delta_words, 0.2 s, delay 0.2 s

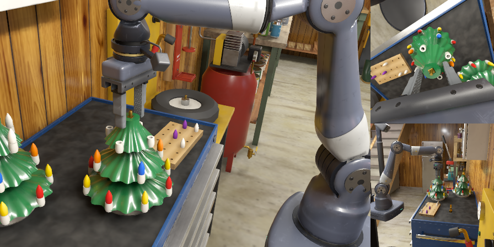R -81 323 636, 1 100 0, -49 1 -87, 50. Base. Camera 529, 4 46 89, 100 -9 0

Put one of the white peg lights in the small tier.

R right 10 up 9 near 4 tipaway 0 close 4 B500500500
